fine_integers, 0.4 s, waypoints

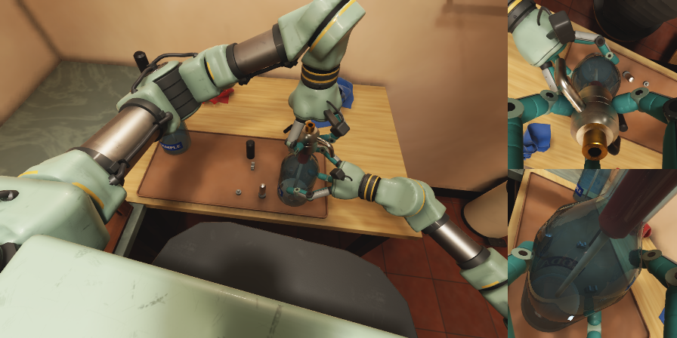R 462 -28 928, 32 87 -37, 94 -34 2, 101, tips 0 -72 145, 46 26 147, -42 28 147. L 451 -14 1060, -4 -7 -100, -88 48 0, 39, tips 0 31 133, 23 -14 132, -22 -13 132. Base. Head 14 57. Camera 93 16 1470, 53 14 -84, 25 -97 0
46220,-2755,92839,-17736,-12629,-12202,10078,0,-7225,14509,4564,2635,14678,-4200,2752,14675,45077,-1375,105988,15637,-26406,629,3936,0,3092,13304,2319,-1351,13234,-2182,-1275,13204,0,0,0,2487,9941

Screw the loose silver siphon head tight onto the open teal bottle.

46018,-2706,92254,-17768,-12500,-12034,8529,200,-3212,14504,1862,-168,13777,-3977,175,14375,45148,-1084,105710,14176,-26182,1480,2478,0,1284,12229,438,150,11899,-569,-90,12100,-6,-5,-1,2487,9939
